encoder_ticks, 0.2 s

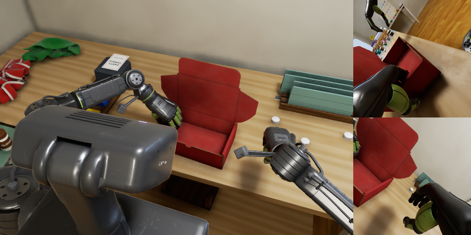R joints 58 68 -53 134 43 -72 57, 464 -227 944, 28 4 -96, 95 13 28, 35, tips 15 22 124, 21 71 125, 4 72 125, -12 72 121, -28 74 109. L joints 77 34 -81 69 116 -65 -83, 561 119 830, 19 -10 -98, 23 97 -5, 25, tips 15 -27 124, 23 -68 125, 3 -66 124, -12 -63 121, -27 -67 110. Torso joints 340. Base. Camera -119 -171 1618, 66 25 -71, 33 -94 -2
2711,2818,1445,3578,2537,1233,2695,35,15,22,124,21,71,125,4,72,125,-12,72,121,-28,74,109,2920,2440,1125,2829,3368,1306,1109,25,15,-27,124,23,-68,125,3,-66,124,-12,-63,121,-27,-67,110,340,0,0,2048

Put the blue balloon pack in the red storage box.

2700,2862,1458,3631,2547,1206,2736,35,15,22,125,21,72,125,4,71,125,-12,72,121,-28,75,109,2938,2446,1132,2843,3368,1291,1130,62,15,-7,124,22,-86,125,3,-85,125,-12,-83,122,-28,-88,110,340,0,0,2048
